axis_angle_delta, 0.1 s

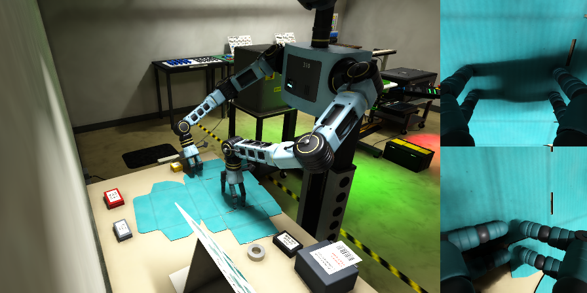R 471 -193 2, -17 47 -86, 11 88 46, 10, tips 19 -13 110, 19 13 109, -19 13 109, -19 -11 108. L 403 40 16, 0 0 -100, 1 100 0, 98, tips 18 56 131, 19 -59 131, -19 -56 131, -19 57 131. Base. Camera 773 840 689, -33 -83 -46, -93 37 -1

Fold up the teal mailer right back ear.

right position: 0.0 0.6 -0.4; rotation: 0.34 0.92 0.19 0.6; gripper: 1.0; thumb: 0.0 0.0 0.0; index: 0.0 0.0 0.0; middle: 0.0 0.0 0.0; ring: 0.0 -0.7 0.5
left position: 0.0 0.2 -0.9; rotation: 0.36 0.45 -0.82 0.3; gripper: 10.0; thumb: 0.0 0.1 0.0; index: 0.0 0.0 0.0; middle: 0.0 0.0 0.0; ring: 0.0 -0.1 0.0
base: 0.0 0.0 0.0
